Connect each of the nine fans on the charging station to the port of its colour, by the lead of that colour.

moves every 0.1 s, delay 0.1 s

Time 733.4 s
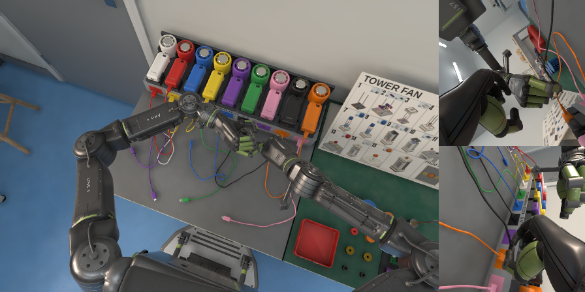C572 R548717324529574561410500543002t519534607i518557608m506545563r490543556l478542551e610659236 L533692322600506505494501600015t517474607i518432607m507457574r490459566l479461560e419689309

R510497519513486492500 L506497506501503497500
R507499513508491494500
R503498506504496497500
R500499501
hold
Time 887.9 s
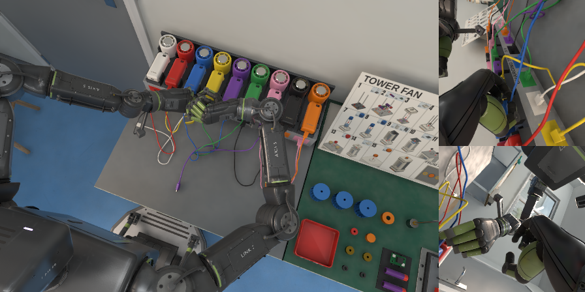C572 R481682348426503568432500426010t517529606i518565608m507543574r490540566l479539559e539691262 L475715364524568569405504530000t518463604i520449606m506455563r490457556l478458551e375644338

hold
hold
L499498506
L499497500
L499498497
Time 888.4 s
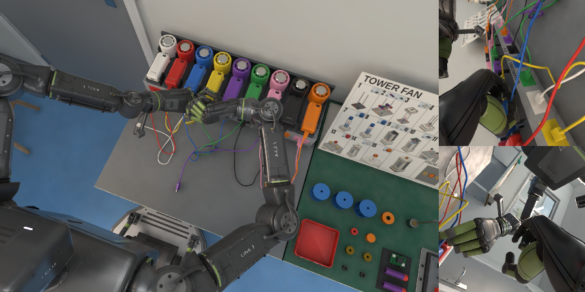C572 R481683348426503568432500426010t517529606i518565608m507543574r490540566l479539559e539691262 L475715364523567570404502530000t518463605i520449606m506455563r490457556l478458551e375644338

L498498496
L498498496
Lt501490496i502509495
Lt501493498i501506497
Lt501495498i501505497
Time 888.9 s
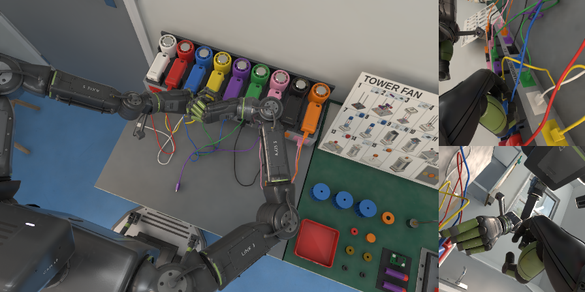C572 R481683348426504568432500426010t517529606i518565608m507543574r490540566l479539559e539691262 L475715363523567571404502529000t517463606i519448608m506455563r490457556l478458551e375643338

hold
L500498500t501494497
L500498503
L500498505
L499498504
L499498502t501495498i501504498r500500501l500500501
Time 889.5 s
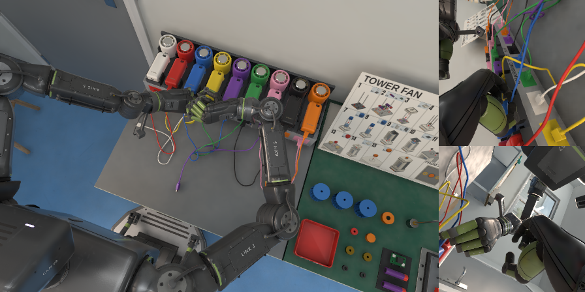C572 R481683348426504568432500426010t517529606i518565608m507543574r490540566l479539559e539691262 L475715363523567570404502529000t517463606i519448607m506455563r490457556l478458551e375643337

L498498500t500501500i500497500m500500502r500502504l500500502
L498498498t500508501i498488500m500501505r501503508l501502504
Lt500511502i498485500m500500508r500501505l501502505
R498499496499498498500i500499500 Lt500510502i498487500m500501506r500500503
R498500488496494493500 Lt500505500i499494500r500500502
